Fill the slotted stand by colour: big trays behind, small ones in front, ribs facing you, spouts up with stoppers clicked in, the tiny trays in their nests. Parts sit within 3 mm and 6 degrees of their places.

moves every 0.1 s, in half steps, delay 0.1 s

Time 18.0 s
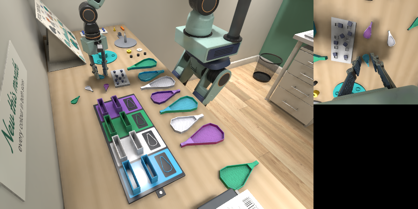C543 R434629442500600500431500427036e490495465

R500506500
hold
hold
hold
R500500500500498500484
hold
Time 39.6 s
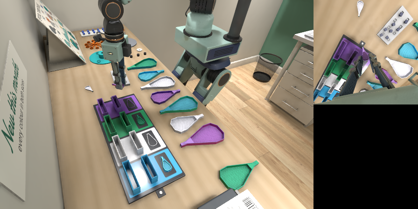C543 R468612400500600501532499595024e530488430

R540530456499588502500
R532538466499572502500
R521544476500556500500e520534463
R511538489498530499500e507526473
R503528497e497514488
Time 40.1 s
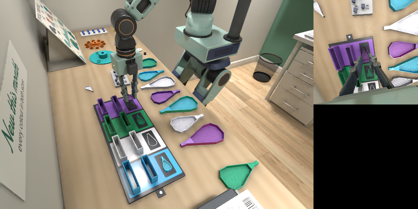C543 R477621390500600501587500550024e539496419

R502514501
R500504500500500500500
hold
hold
R498506499500498500500
R499512497500496500500
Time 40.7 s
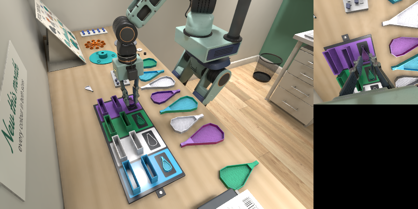C543 R477625390500600500589500546024e539498418

R499514497
R500512500
R501510503
R501508503
R499506502
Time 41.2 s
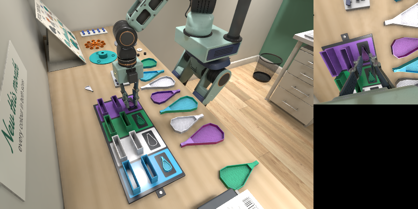C543 R477628390500600500588500547024e537499417

hold
hold
R500502500502500501510
R500502500502500501509
hold
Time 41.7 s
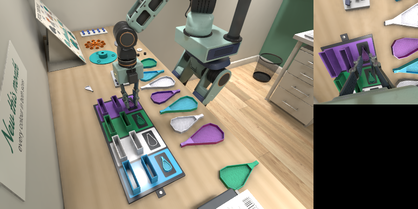C543 R477628390500600500588500547024e537500416

hold
hold
hold
R500490500
R500472500
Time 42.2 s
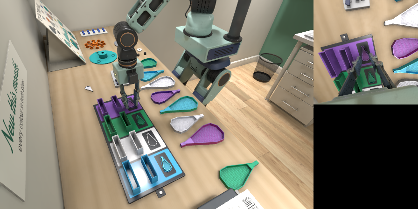C543 R477628390500600501588500548033e537500416

R500456504501488494500
R502450516504468484500
R501458529506450475500
R504474541507434464500
R504486547505428458500
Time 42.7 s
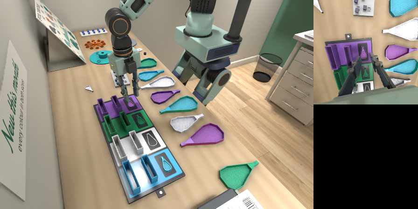C543 R478618393510599504575490565033e534495421

R504492547499426456500
R505494545492428451500
R505496545489432450500e426542510
R504496547483434449500e431546510
R508494549479436448500
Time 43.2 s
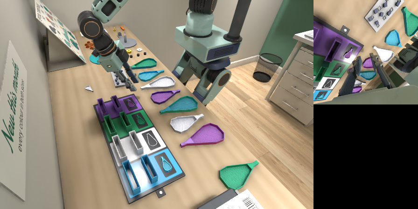C543 R478615406542589520508474596033e513503425

R506500548478444449500
R508510543481456457500
R511518531486472472500
R511520515
R508516506499498497500
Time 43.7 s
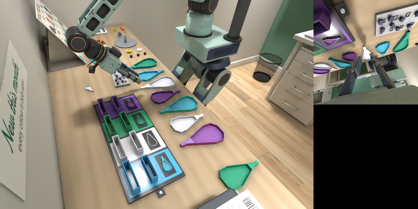C543 R480616418563571530458499591033e499514428

R504510502
hold
hold
hold
R507518503500500500495
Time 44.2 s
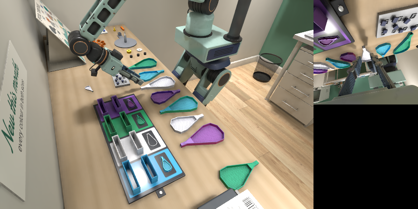C543 R481619418564571531457500590033e498515428

R515536506498502499500
R517542507
R512536507499500502500
R511530505
R510522502
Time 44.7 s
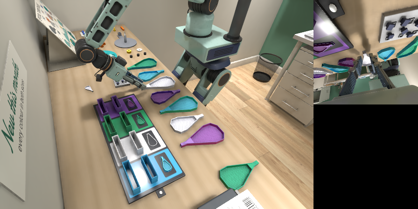C543 R485628420564571530457500590028e497517427

R506514502
R502508501
hold
hold
R500500500500500500472
hold
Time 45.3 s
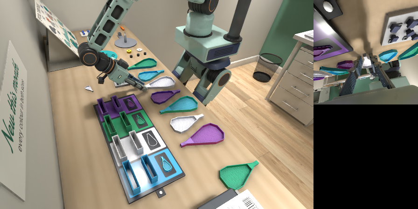C543 R486630421564571530457500590028e497518427

hold
hold
hold
hold
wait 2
R500480500
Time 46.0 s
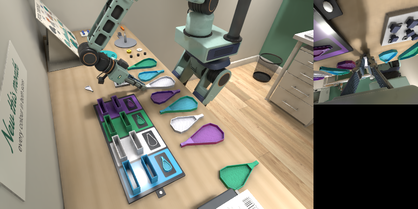C543 R486630421564571530457500590011e497518427

R501458498
R499434493496500509500
R498416488490500518500
R497398481487500525500
R498392475485500531500
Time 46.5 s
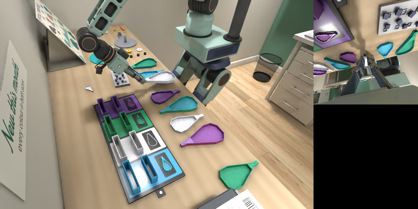C543 R486617419559577527457501590011e503505431

R496398464483500536500e590402545
R494406452481500540500
R491420433480498542500
R491438420479498543500
R490450407479500545500
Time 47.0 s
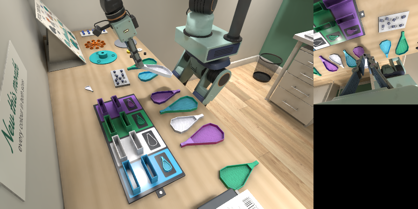C543 R484591407528595511457502590011e527480444

R489460404479500545500
R488468401479500545500
R487474399479498545500
R487478397478498547500
R488482395479500545500
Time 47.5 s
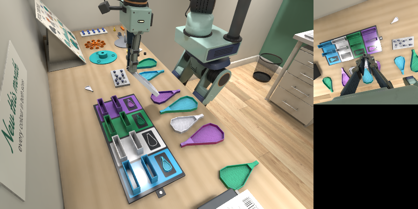C543 R481580381485599491455501589011e542473449

R490482391479500543500
R489482389479498543500
R489484389481498540500e565538434
R490490391483500536500e565552423
R492506407487500529500e555556428
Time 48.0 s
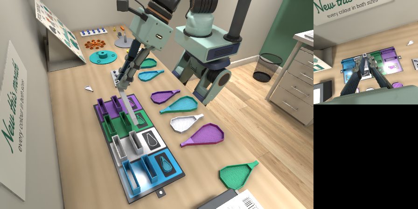C543 R479575351449582473454501589011e556479437

R492520431491500520500e541554439
R493526465495500511500
R494526493
R497516503
hold
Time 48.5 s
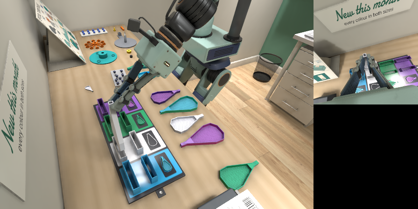C543 R478579336437571468454500589011e565490424

R499502502
R497502501
hold
R499506502499498502500
R499510502
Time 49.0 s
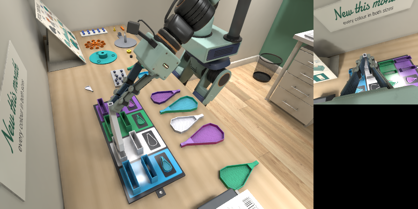C543 R478580336437571468454500589011e565490424

R500514500
R500516500
R500520500
R500522500
R500524500
